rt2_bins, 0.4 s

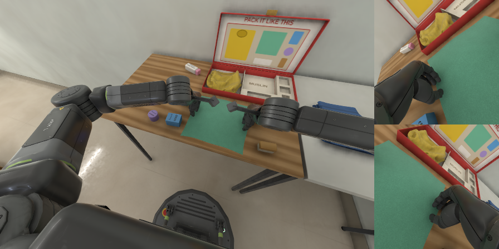R 478 -132 15, -1 1 -100, 99 -11 -2, 18, tips 15 29 125, 21 62 125, 4 63 125, -13 63 122, -28 66 109. L 505 90 15, -3 0 -100, -99 11 3, 17, tips 15 -31 124, 21 -63 125, 4 -63 125, -12 -64 121, -28 -66 109. Base. Camera 146 19 455, 53 16 -83, 24 -97 -4

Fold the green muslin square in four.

0 127 128 128 128 123 128 204 128 130 128 128 128 128 128 127 128 128 128 128 128 128 128 128 128 127 128 123 128 206 128 128 128 127 128 128 129 129 128 128 129 128 128 128 128 128 128 128
